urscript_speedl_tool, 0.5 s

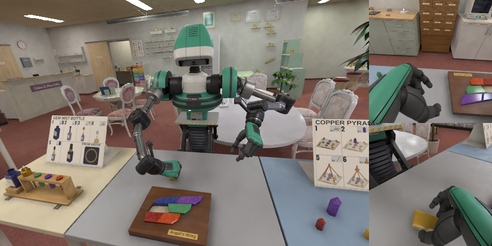R -99 541 687, -10 81 58, 98 0 18, 33, tips 15 14 124, 15 80 125, 6 44 75, -10 41 66, -21 39 59. L 173 366 541, -60 80 -8, -13 0 99, 23, tips 15 -21 124, 15 -73 125, 7 -44 74, -10 -40 66, -21 -39 60. Base. Camera 579, -3 38 92, 100 7 0

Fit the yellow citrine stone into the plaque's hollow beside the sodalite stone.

speedl(in_tool([-0.019, 0.000, 0.025, 0.01, -0.01, 0.00]), a=5) # right
rq_move(200) # right
set_thumb([0.000, 0.014, 0.000]) # right
set_index([0.000, -0.017, 0.000]) # right
set_middle([0.000, 0.000, 0.000]) # right
set_ring([-0.002, -0.002, 0.000]) # right
set_little([0.000, -0.002, 0.000]) # right
speedl(in_tool([0.000, 0.000, 0.000, 0.00, 0.00, 0.00]), a=5) # left
rq_move(194) # left
set_thumb([0.000, 0.000, 0.000]) # left
set_index([0.000, 0.000, 0.000]) # left
set_middle([0.000, 0.000, 0.000]) # left
set_ring([0.000, 0.000, 0.000]) # left
set_little([0.000, 0.000, 0.000]) # left
set_base([0.000, 0.000, 0.000])
